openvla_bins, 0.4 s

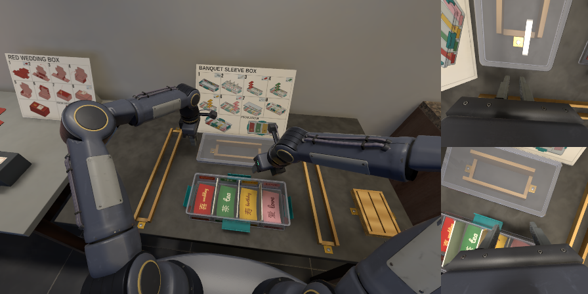R 155 73 676, -10 35 93, 96 -20 18, 66. L -112 -27 815, 0 65 76, -12 76 -64, 20. Base. Camera 655, 0 -65 -76

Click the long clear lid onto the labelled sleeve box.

166 98 155 106 81 35 46 128 128 128 128 128 128 47 128 128 128
